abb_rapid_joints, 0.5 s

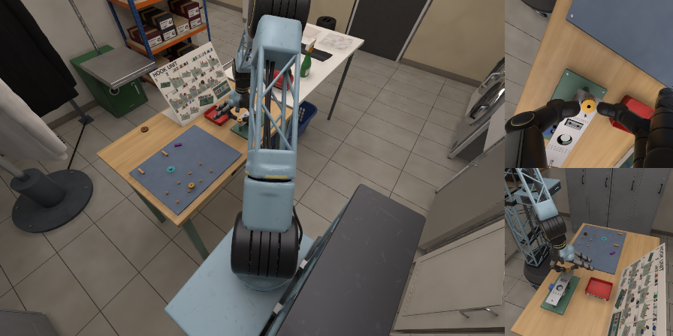R joints 58 46 15 94 -8 39 -67, 566 -518 82, 9 5 -99, 90 43 10, 25, tips 0 -26 157, 30 120 162, 0 23 161, -30 125 157. Torso joints 579. Base. Camera -16 144 863, 36 -47 -81, -80 -60 0
MoveAbsJ [58.2,46.3,14.8,94.3,-8.0,39.3,-67.3], vmax, fine, tool0;
g_MoveTo 25.4;
Set_thumb [0.0,-25.8,157.5];
Set_index [30.3,119.6,161.6];
Set_middle [0.0,22.9,160.6];
Set_ring [-30.3,124.7,157.1];
Set_torso [578.9];
Set_base [0.0,0.0,0.0];

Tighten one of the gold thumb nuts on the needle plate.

MoveAbsJ [58.2,46.5,14.7,94.0,-7.9,39.4,-67.2], vmax, fine, tool0;
g_MoveTo 3.5;
Set_thumb [0.0,-21.9,157.5];
Set_index [30.3,124.6,156.6];
Set_middle [0.0,16.9,159.6];
Set_ring [-30.3,123.8,156.9];
Set_base [-0.1,0.0,0.0];
